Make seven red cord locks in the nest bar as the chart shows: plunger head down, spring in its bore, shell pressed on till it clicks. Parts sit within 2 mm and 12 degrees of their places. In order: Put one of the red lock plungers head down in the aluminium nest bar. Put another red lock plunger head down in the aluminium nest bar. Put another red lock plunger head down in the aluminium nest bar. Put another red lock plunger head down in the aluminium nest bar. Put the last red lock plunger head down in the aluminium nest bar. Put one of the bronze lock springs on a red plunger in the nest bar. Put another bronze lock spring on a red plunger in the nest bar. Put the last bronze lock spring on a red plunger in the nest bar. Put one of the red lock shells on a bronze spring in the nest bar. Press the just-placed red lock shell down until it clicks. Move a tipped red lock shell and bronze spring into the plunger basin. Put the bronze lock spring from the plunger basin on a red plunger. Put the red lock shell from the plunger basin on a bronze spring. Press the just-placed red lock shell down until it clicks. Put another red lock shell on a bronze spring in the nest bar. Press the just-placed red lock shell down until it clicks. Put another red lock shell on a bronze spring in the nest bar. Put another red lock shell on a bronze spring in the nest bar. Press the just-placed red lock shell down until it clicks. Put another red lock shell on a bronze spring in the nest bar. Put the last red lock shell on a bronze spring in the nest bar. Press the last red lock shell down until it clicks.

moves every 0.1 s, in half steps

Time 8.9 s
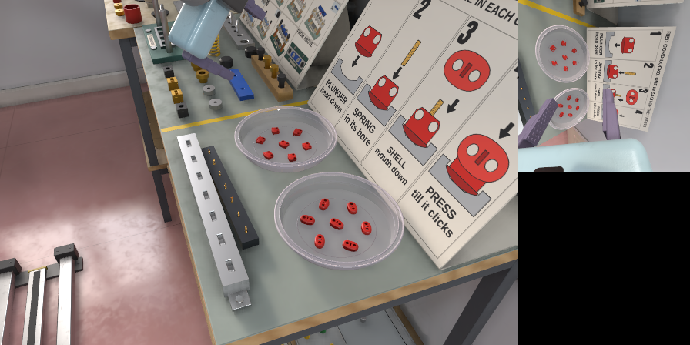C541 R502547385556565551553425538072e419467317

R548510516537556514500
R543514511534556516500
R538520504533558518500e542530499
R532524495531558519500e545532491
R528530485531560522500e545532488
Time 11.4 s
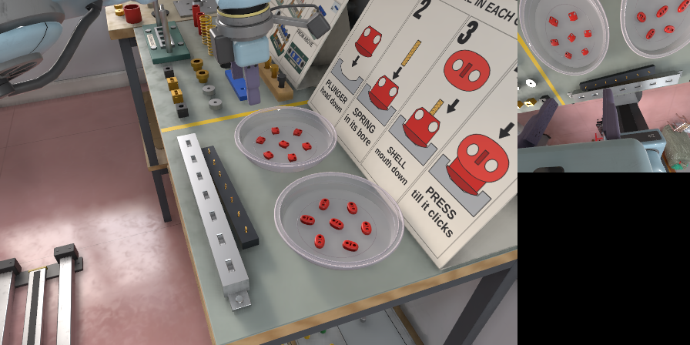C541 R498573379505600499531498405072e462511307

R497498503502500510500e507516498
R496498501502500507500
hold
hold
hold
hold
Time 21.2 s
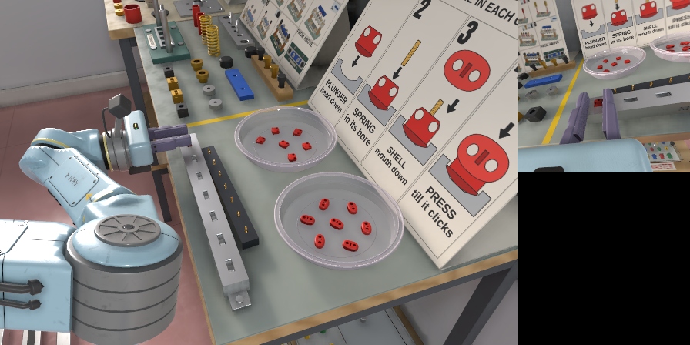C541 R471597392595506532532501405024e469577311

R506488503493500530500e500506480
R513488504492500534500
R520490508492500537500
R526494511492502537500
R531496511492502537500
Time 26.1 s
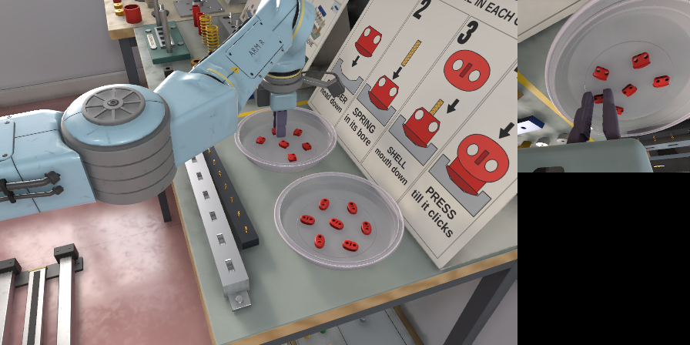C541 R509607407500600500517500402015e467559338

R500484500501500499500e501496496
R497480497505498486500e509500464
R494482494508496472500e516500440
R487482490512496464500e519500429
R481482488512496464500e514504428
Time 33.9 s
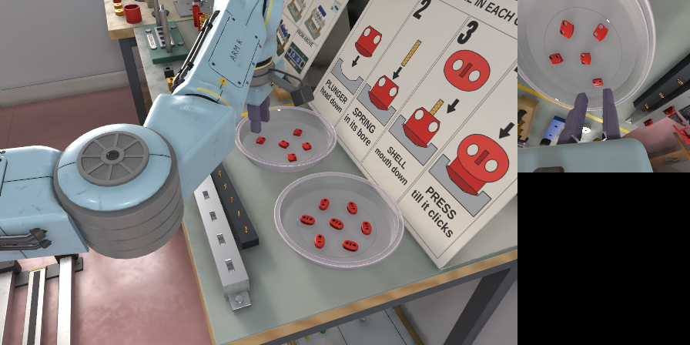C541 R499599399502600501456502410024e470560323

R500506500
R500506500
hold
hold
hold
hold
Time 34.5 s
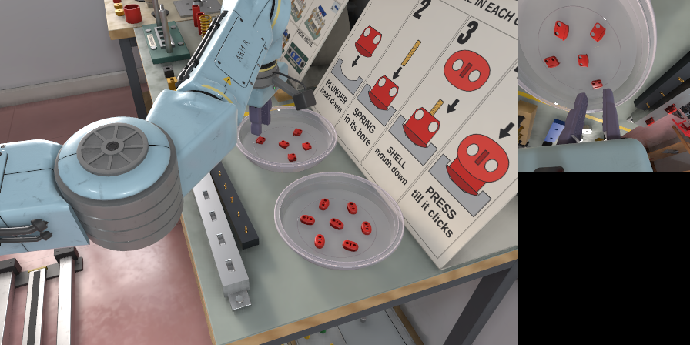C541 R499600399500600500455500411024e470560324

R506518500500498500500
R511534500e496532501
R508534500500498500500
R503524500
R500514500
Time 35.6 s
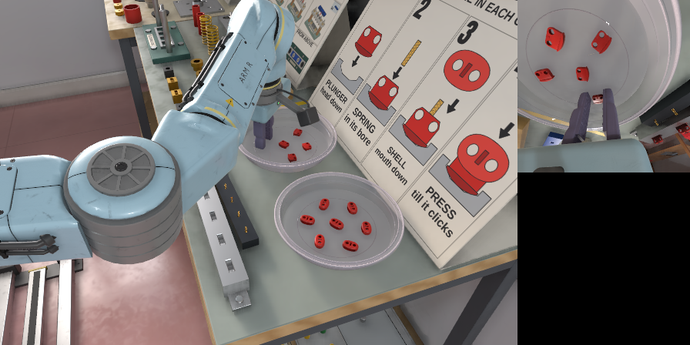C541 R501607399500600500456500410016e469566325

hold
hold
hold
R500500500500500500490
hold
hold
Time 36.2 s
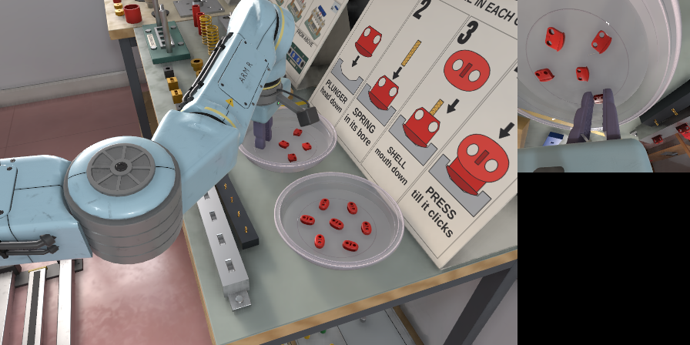C541 R501607399500600500456500410015e469566325

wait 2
R500492500
R500484500501498499500
R499480499504494487500
R496480496507488476500e505506469
R494478492508484472500e505514463
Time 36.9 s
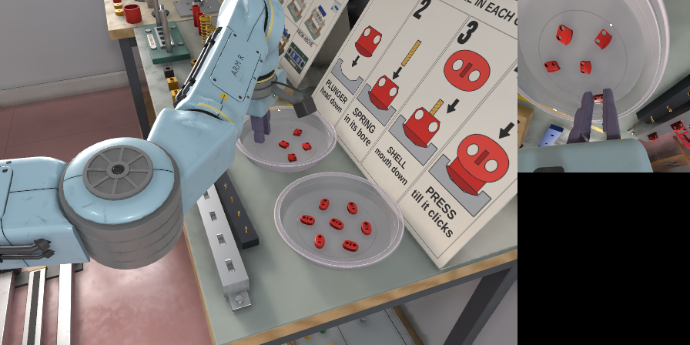C541 R501603398509600503460506408015e470565321

R491480489508484469500e504516456
R488480486508484469500e504510456
R486480483505484469500e502510458
R486484480504486470500e501514459
R483486478504486470500e499516458
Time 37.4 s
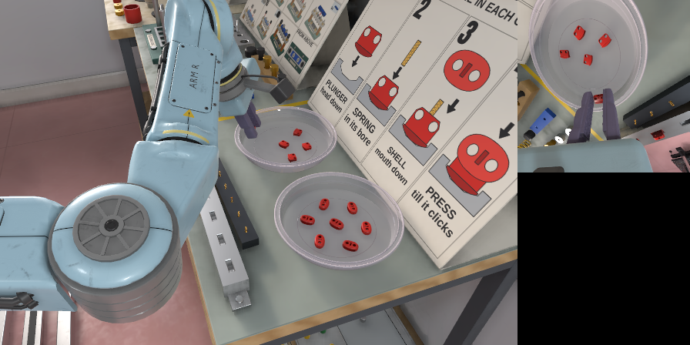C541 R497597394536592512478521405015e471568310

R481486473504486467500e498516456
R480486475501486467500e497518460
R480488475501486467500
R478490473501488467500
R478490471501488467500e494518463
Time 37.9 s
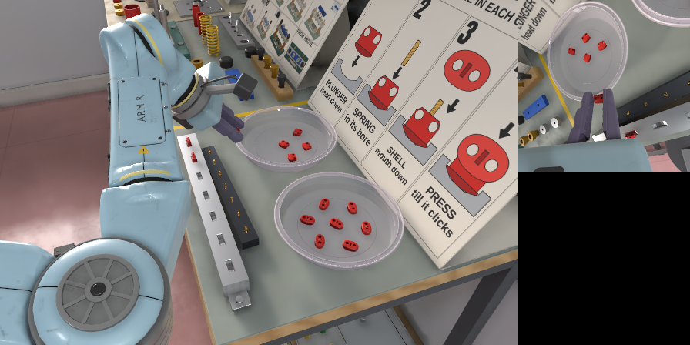C541 R492594387561577520499527404015e470573298

R477492472498488468500e494520463
R478494471498490468500e492522468
R478496471498490468500e490524470
R478498473498490465500e491520469
R480498475497492466500e495498473
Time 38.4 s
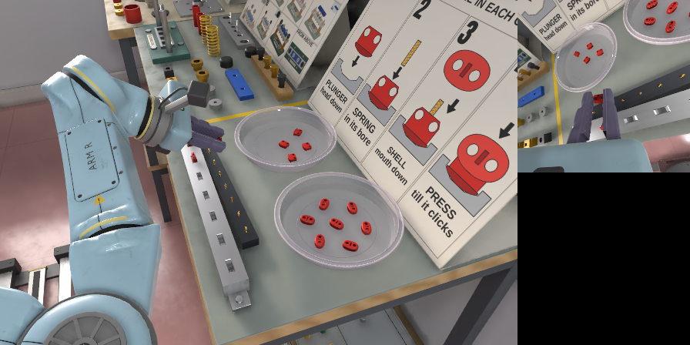C541 R485592379579555527516523404015e468578289

R481500476497494466500e500482475
R483500478497494466500e498490479
R484504479497494466500
R486506480495494465500
R488508486495496465500
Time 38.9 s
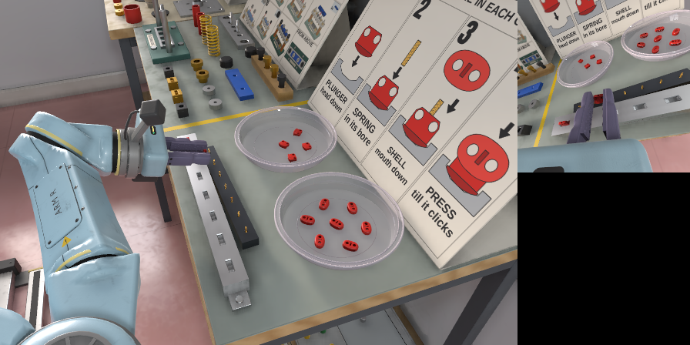C541 R481592373591528531528512405015e467578283

R491510489495498468500
R494512492494498466500e494520497
R497512494495498468500e496516501
R497514497498500479500e499510504
R499510499e500504503
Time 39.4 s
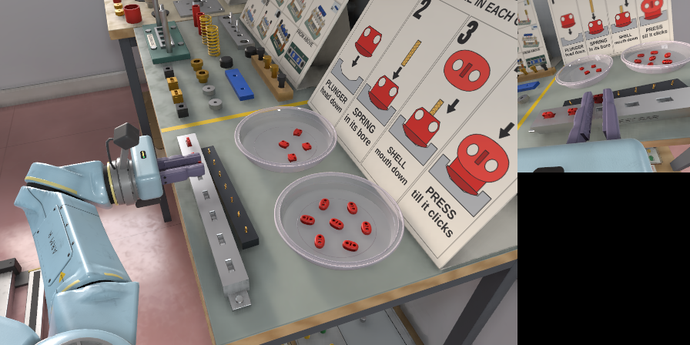C541 R479595371595503531531500405015e466581283

Re500502500
hold
hold
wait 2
R497506500499500499500
R494510500
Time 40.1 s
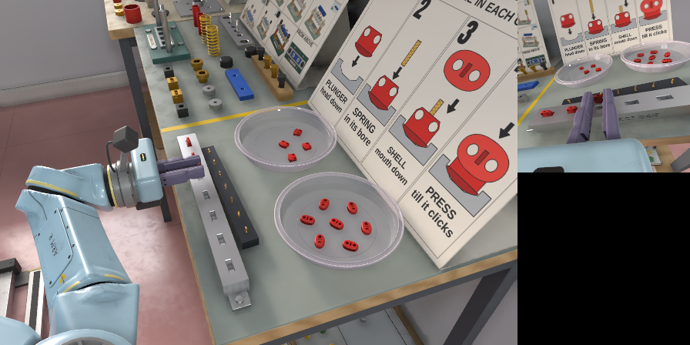C541 R479597371595503531531500405015e466582283

R496512501
R499510501501500499500
R500508500
R500508500
hold
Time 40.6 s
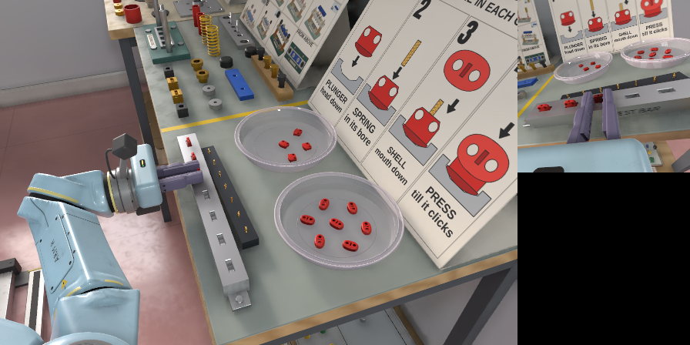C541 R478599371595502531531500405015e465584284

R500502500500500500510
R500500500500500500505
hold
hold
hold
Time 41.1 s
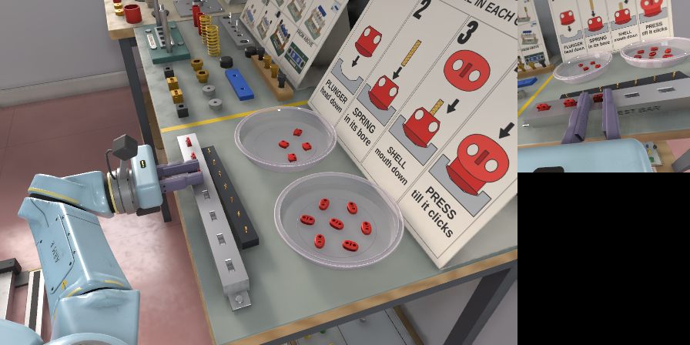C541 R478599371595502531531500405020e465584284

R501500499
R500500497
R500500497
hold
hold
hold
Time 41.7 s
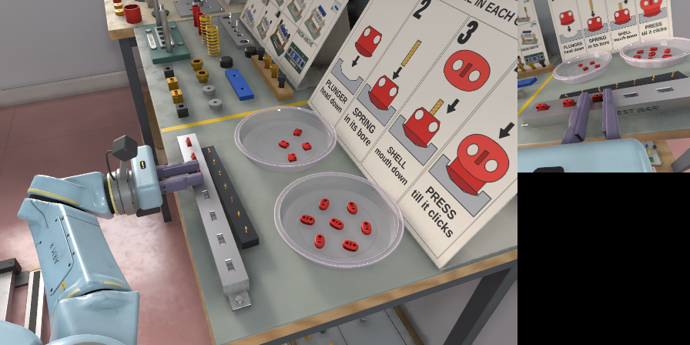C541 R478599371595502531531500405020e465584283

R500490500
R500480500499500504504
R504480501496500516500
R509486503492500528500
R513490507491500536500e508468494
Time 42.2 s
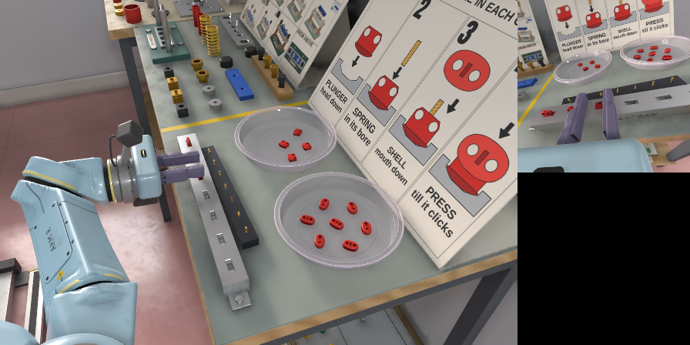C541 R479596371594513531531500405024e465581282

R519490510492500537500e510456501
R527492512492502537500e511452503
R533496512489502537500e511450500
R536498515491500536500e509450503
R538496518492500537500e507450510
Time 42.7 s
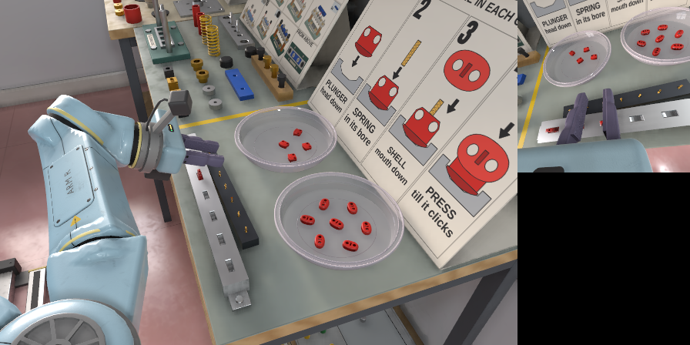C541 R487594375584547528530503405024e468568283

R538498518491502536500e507460513
R543500519489502537500
R544502520491502536500
R546500519492502537500
R543502519492502537500e506480528
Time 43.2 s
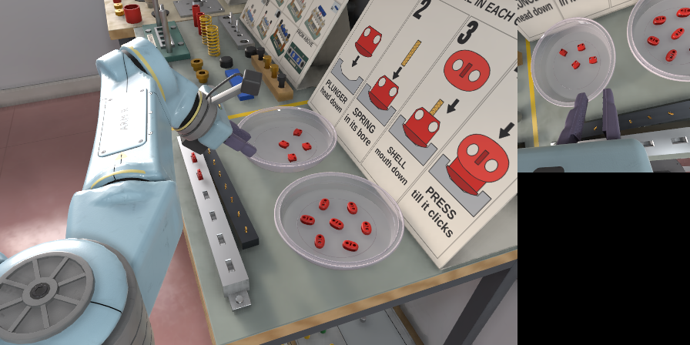C541 R498594380564574521527504404024e470558288

R544502520491502536500e506488539
R541506521491502536500e506486545
R540506516491502536500e506486548
R536510515489502537500
R533506515489502534500
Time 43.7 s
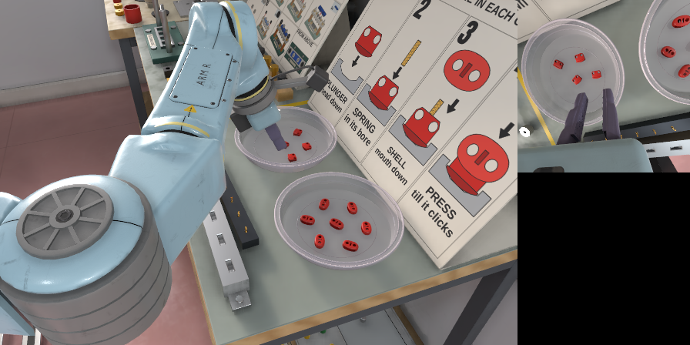C541 R509596385535593512524503403024e472554300

R527506512489502534500
R521508510489504534500
R516508507488504536500e495498565
R510508504489502531500e495504562
R506510503493502521500
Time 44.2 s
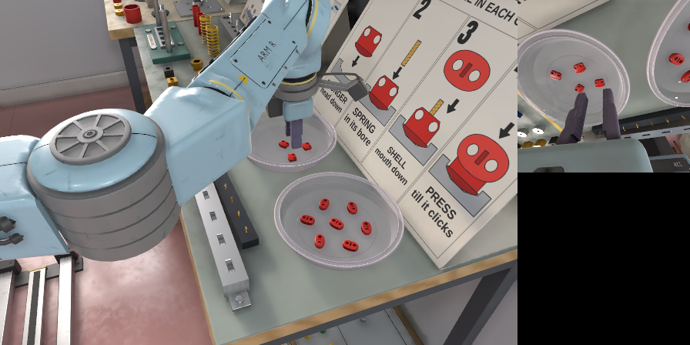C541 R515598387503600501521501402024e471552318

R503508500
hold
R500504500
hold
hold
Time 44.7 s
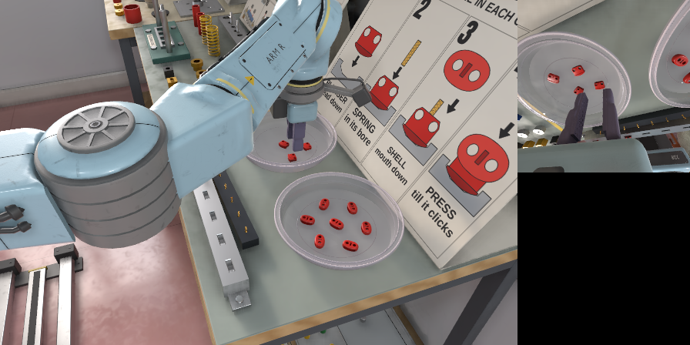C541 R515600387500600500520500402024e471553320

hold
R503516500
R506534500
R503536500
R500522500
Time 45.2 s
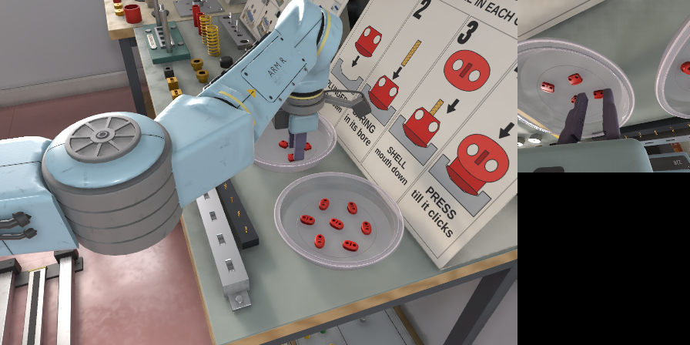C541 R516605387500600500520500402024e471556320

R500512500
R501508499
hold
hold
R500500500500500500486
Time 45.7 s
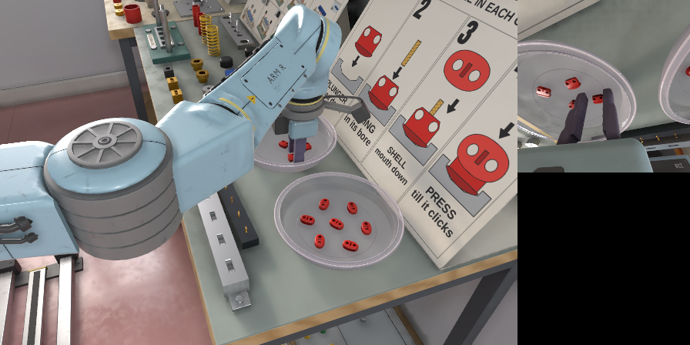C541 R516607387500600500520500402024e471557320

hold
hold
hold
hold
hold
R500500500500500500490
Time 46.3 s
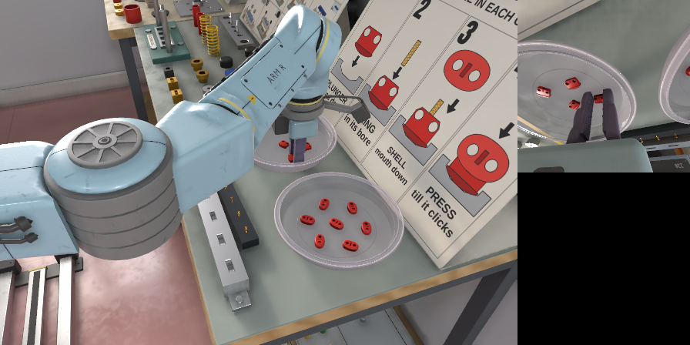C541 R516607387500600500520500402015e471557320

hold
hold
hold
hold
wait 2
R500492500
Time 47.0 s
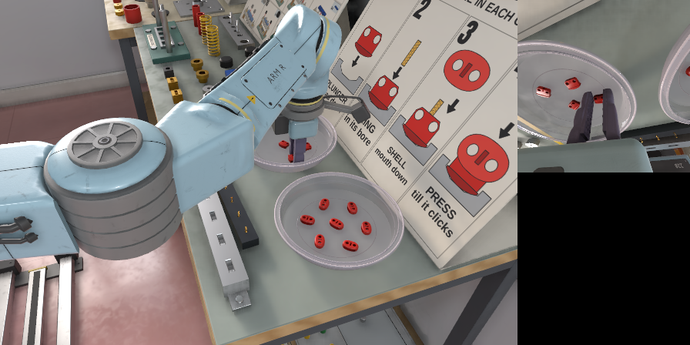C541 R516607387500600500520500402015e471557320

R500484500500500497500
R497476497505498486500e505494469
R494472494511498472500
R487472490512498464500e506498431
R480472486512496464500e503496431
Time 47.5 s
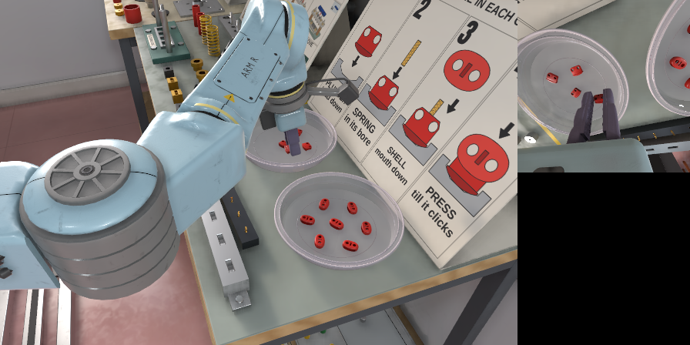C541 R514600386521597507522503402015e472555309

R477476481511496466500e500500431
R473476476511498466500e497502434
R468478475512498464500
R466482475511498466500
R461484471509498464500e492506442
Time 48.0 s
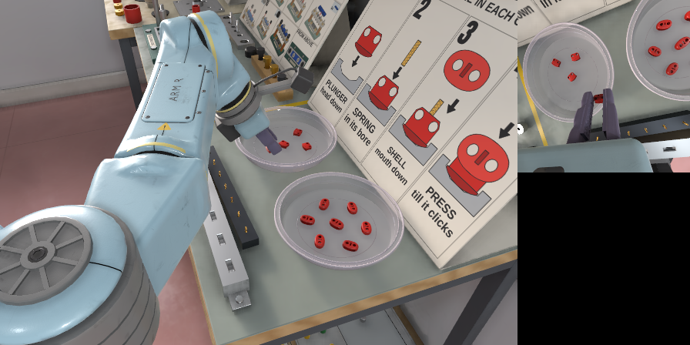C541 R505594379551584518525505403015e471555291

R460486470509498464500
R461490468509498464500
R460490467509498464500
R460494467509498464500
R461496468509498464500e487548465
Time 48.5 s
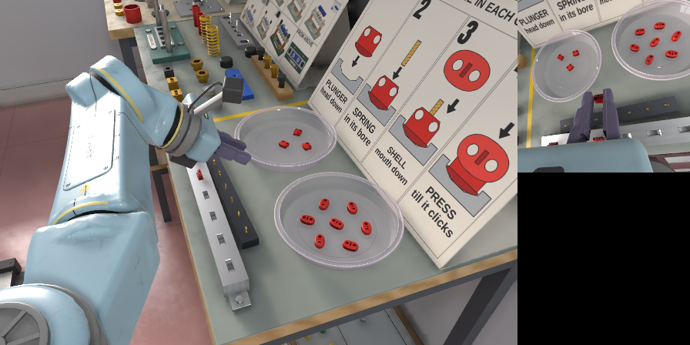C541 R494591370576560526529505404015e468557278

R461500468509500464500
R464502471509500464500
R467504477509500464500
R471508478509500464500
R476512479509500462500
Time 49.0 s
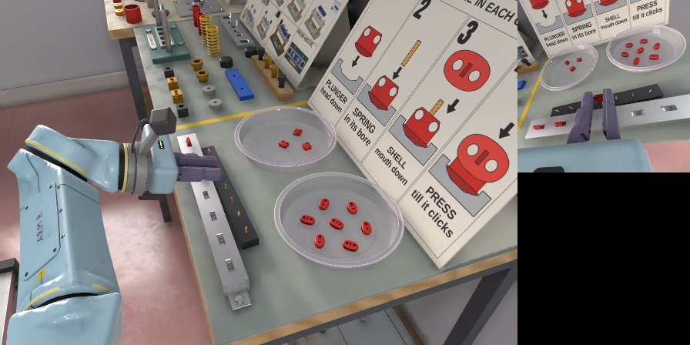C541 R485592363591529531531504405015e464572271

R480514483509500462500
R487516490508500463500
R491518494508500466500
R496516496505500480500
R499512499501500493500
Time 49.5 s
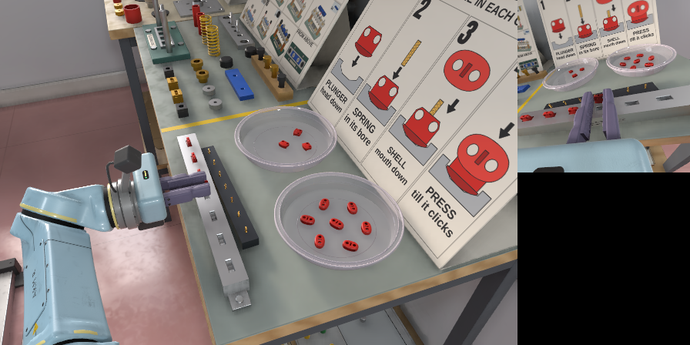C541 R482596361595502532532502405015e461582269

hold
hold
hold
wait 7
R497504500501500499500
R493510499501498496500
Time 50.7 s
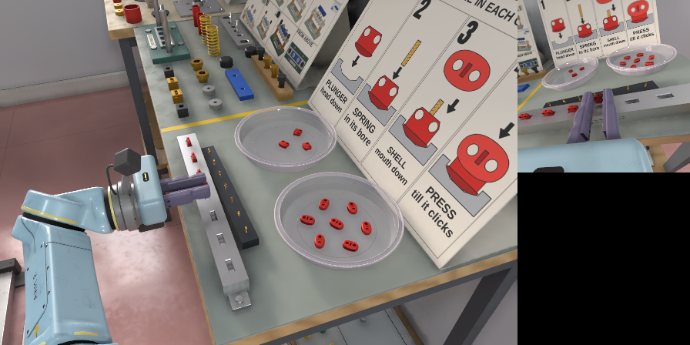C541 R482597361595502532532502405015e460583269

R494512500
R500510500
R500508500
R500506500
hold
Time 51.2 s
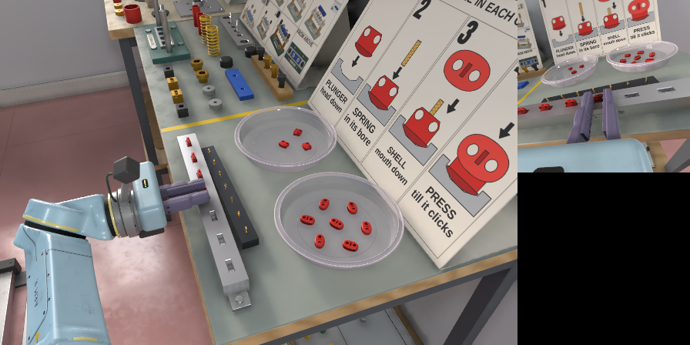C541 R481599361595501532532501405015e460584269

R500502500500500500510
R500500500500500500505
hold
hold
hold
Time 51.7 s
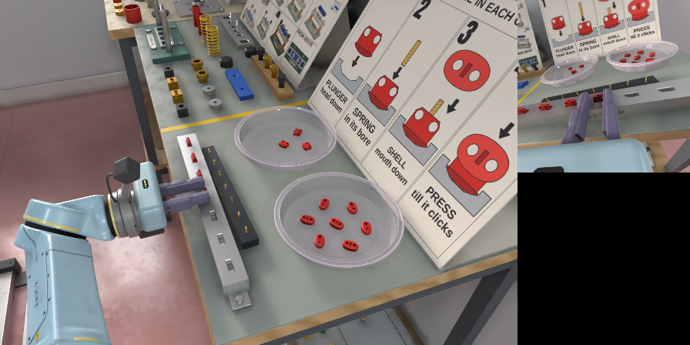C541 R481599361595501532532501405020e460584269

R500500497
hold
hold
hold
R500490500
R501480501500500503504
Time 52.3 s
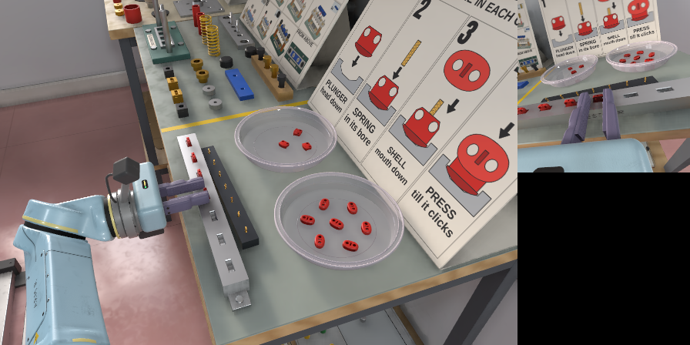C541 R481598361595501532532501405020e460584269

R504480501490500513500
R506486506482500524500
R509490511479500527500e516462512
R514492517478498529500e520450517
R519494524476496530500
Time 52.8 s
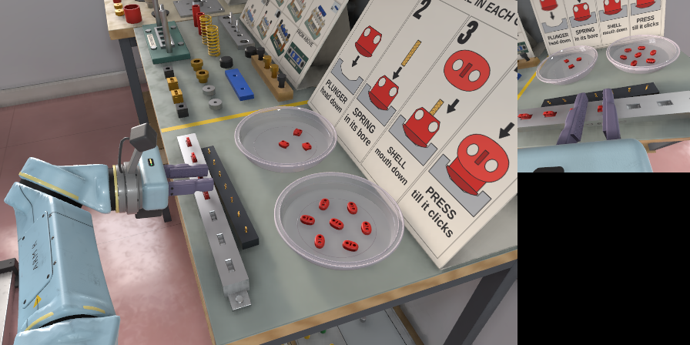C541 R484595363592524531533494406024e463575271

R523494528479496530500
R526496534479496530500
R529498533479496530500
R530498538479494530500
R532498539479492530500
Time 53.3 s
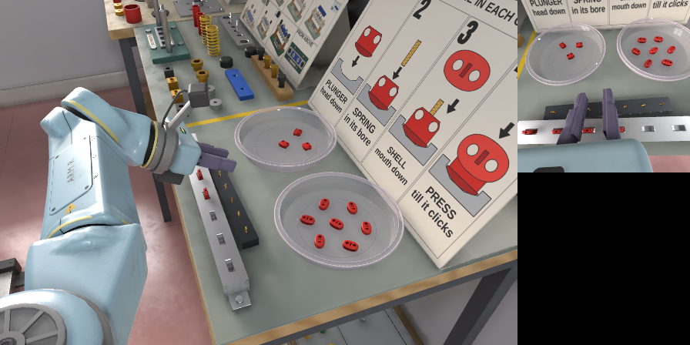C541 R491594372580554527541485410024e468558279

R533500540481492529500e509456539
R533502540482492530500e508470547
R535502542482492530500e508474549
R535502542482492530500e508480552
R535502542482490530500e507484556
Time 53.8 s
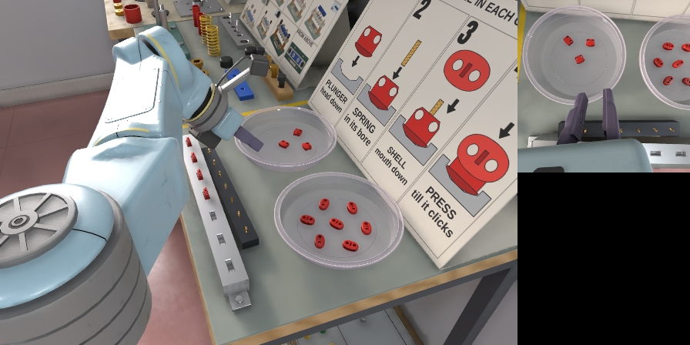C541 R500594383559578520552482416024e471548292

R533506540484490531500e505490561
R532506539484490531500e504494565
R530506538485490530500e503500566
R527508532485490530500
R523508528485488530500
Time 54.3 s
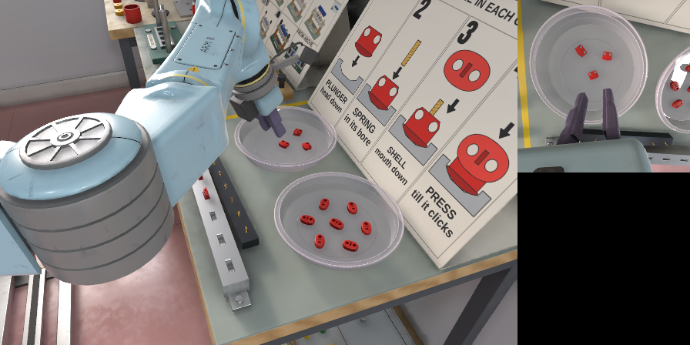C541 R509596393532594511564487424024e471547309

R519508524486488531500
R516508518486488531500
R512508514486490531500
R507508510489490528500
R504510504495494517500
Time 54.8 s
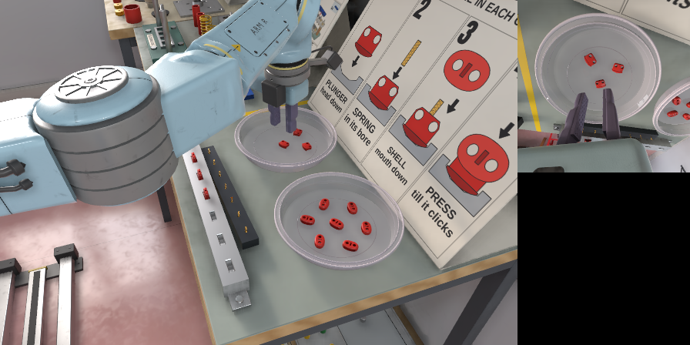C541 R513598398503600501574499433024e469548328

R501510499497498506500
hold
R500500500500500500500
hold
hold
hold
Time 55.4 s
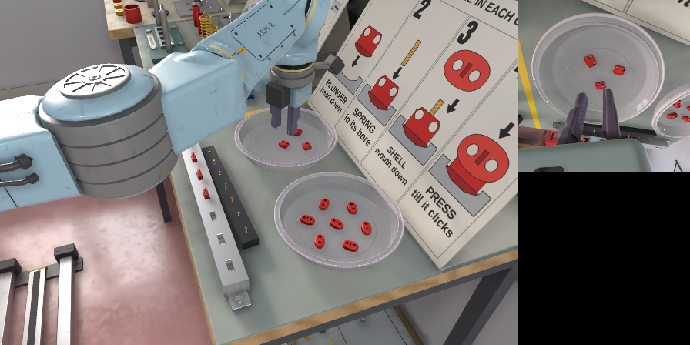C541 R513600398500600500575500434024e469549330

R503518500e500520500
R506534500
R504534501
R501520501
R500514500
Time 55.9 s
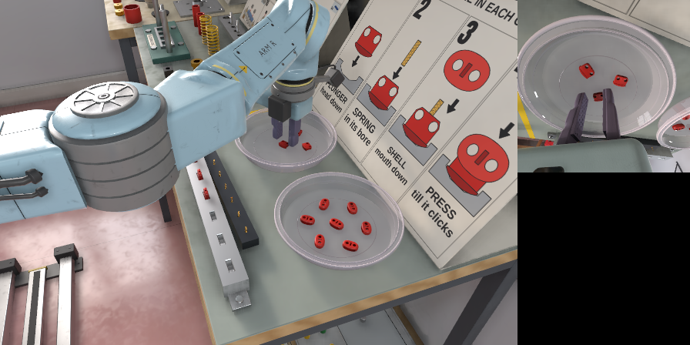C541 R514606398500600500575500434024e469554331

R500508500
hold
hold
R500502500500500500486
hold
hold
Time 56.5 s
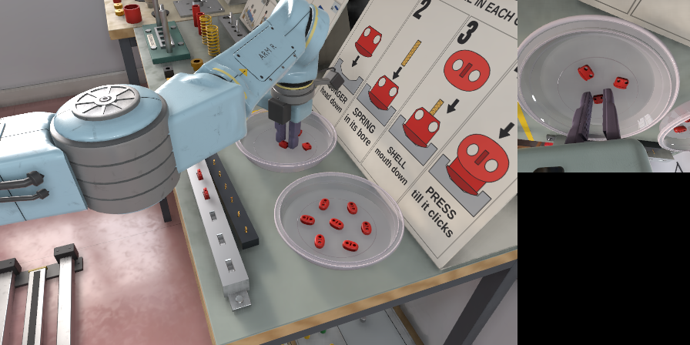C541 R514607398500600500575500434016e469554331

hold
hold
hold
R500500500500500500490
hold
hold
